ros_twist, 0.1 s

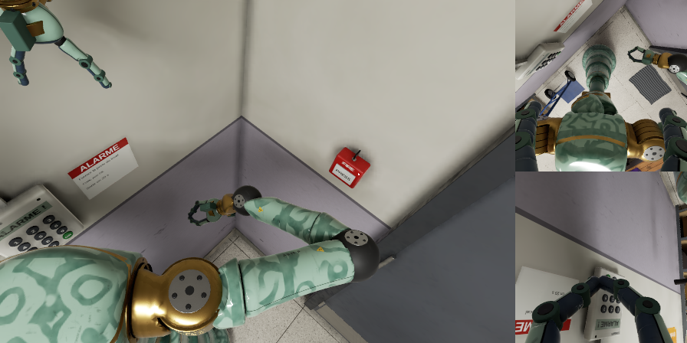R 252 -130 1284, 7 77 -63, -98 -7 -20, 0, tips 0 -5 96, 0 2 97. L 248 -13 1710, 0 0 -100, 0 -100 0, 83, tips 0 50 96, 0 -49 97. Camera -66 -221 1989, 54 -10 -84, -5 -100 8

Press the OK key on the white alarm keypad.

right_twist: {linear: {x: -0.041, y: 0.229, z: -0.040}, angular: {x: 0.42, y: 0.27, z: -0.12}}
right_gripper: {position: 0.000}
right_thumb: {thumb_x: 0.000, thumb_y: 0.000, thumb_z: 0.000}
right_index: {index_x: 0.000, index_y: 0.000, index_z: 0.000}
left_twist: {linear: {x: 0.000, y: 0.000, z: 0.000}, angular: {x: 0.00, y: 0.00, z: 0.00}}
left_gripper: {position: 0.083}
left_thumb: {thumb_x: 0.000, thumb_y: 0.000, thumb_z: 0.000}
left_index: {index_x: 0.000, index_y: 0.000, index_z: 0.000}
